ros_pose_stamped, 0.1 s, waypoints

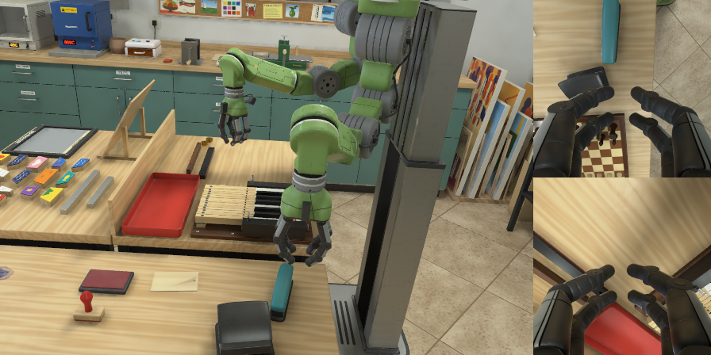R 452 -79 135, -2 1 -100, -72 69 2, 14, tips 18 -16 146, 18 14 146, -18 14 146, -18 -15 146. L 264 585 172, 0 0 -100, -100 10 0, 18, tips 19 17 147, 18 -17 146, -18 -17 146, -18 17 146. Base. Camera 345 1278 677, -1 -90 -45, -100 -2 6
right_pose: {position: {x: 0.4518, y: -0.0792, z: 0.1349}, orientation: {x: 0.391, y: -0.920, z: -0.009, w: 0.006}}
right_gripper: {position: 0.0136}
right_thumb: {thumb_x: 0.0181, thumb_y: -0.0159, thumb_z: 0.1460}
right_index: {index_x: 0.0184, index_y: 0.0137, index_z: 0.1459}
right_middle: {middle_x: -0.0184, middle_y: 0.0142, middle_z: 0.1458}
right_ring: {ring_x: -0.0184, ring_y: -0.0147, ring_z: 0.1459}
left_pose: {position: {x: 0.2641, y: 0.5850, z: 0.1716}, orientation: {x: 0.672, y: -0.740, z: 0.000, w: 0.001}}
left_gripper: {position: 0.0184}
left_thumb: {thumb_x: 0.0186, thumb_y: 0.0173, thumb_z: 0.1466}
left_index: {index_x: 0.0184, index_y: -0.0172, index_z: 0.1463}
left_middle: {middle_x: -0.0184, middle_y: -0.0174, middle_z: 0.1463}
left_ring: {ring_x: -0.0184, ring_y: 0.0173, ring_z: 0.1461}
base: {forward: 0.0000, left: 0.0000, turn_left: 0.000}

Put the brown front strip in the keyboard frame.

right_pose: {position: {x: 0.5368, y: -0.1683, z: 0.1175}, orientation: {x: 0.574, y: -0.819, z: -0.001, w: 0.000}}
right_gripper: {position: 0.0177}
right_thumb: {thumb_x: 0.0181, thumb_y: -0.0173, thumb_z: 0.1467}
right_index: {index_x: 0.0184, index_y: 0.0174, index_z: 0.1468}
right_middle: {middle_x: -0.0184, middle_y: 0.0174, middle_z: 0.1469}
right_ring: {ring_x: -0.0184, ring_y: -0.0173, ring_z: 0.1471}
left_pose: {position: {x: 0.2648, y: 0.5846, z: 0.1717}, orientation: {x: 0.669, y: -0.743, z: 0.000, w: -0.001}}
left_thumb: {thumb_x: 0.0186, thumb_y: 0.0176, thumb_z: 0.1465}
left_index: {index_x: 0.0184, index_y: -0.0177, index_z: 0.1462}
left_middle: {middle_x: -0.0184, middle_y: -0.0174, middle_z: 0.1462}
left_ring: {ring_x: -0.0184, ring_y: 0.0181, ring_z: 0.1463}
base: {forward: 0.0005, left: -0.0002, turn_left: 0.000}
